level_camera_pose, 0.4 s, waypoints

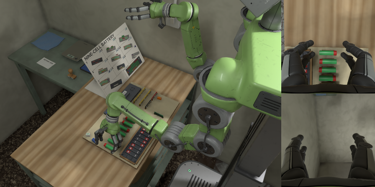R -20 570 1048, -84 18 51, -52 0 -85, 126, tips 18 -74 147, 18 74 147, -18 74 147, -18 -74 147. L -170 1048 598, -22 90 -36, -85 0 52, 77, tips 18 46 147, 18 -46 146, -18 -46 146, -18 46 146. Base. Camera 1120, 0 75 67, 100 0 0
R495642512416518551448500415126t500500500i500500500m500500500r500500500 L458762399478590464415500552077t500500500i500500500m500500500r500500500 B500500500

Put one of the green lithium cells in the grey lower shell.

L458762399478591464415500552077
